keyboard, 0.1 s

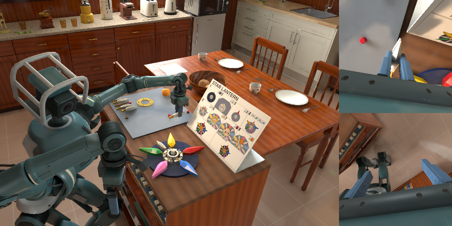R -133 631 530, 0 100 0, -1 0 -100, 110. L 72 826 1249, 0 100 1, 52 1 -85, 17. Base. Camera 911, 1 55 83, 100 -2 0

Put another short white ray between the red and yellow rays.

L> d2 s21 q3 x17
